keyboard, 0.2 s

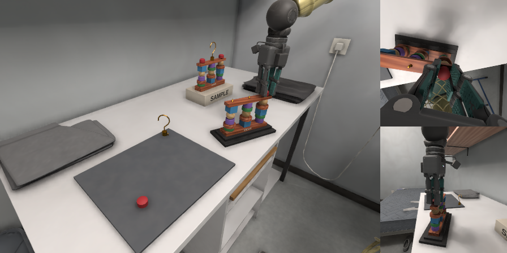R 273 258 690, 0 100 -1, 95 0 32, 23. Camera 1204, 1 52 86, 100 -1 0

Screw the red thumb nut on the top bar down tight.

> z14
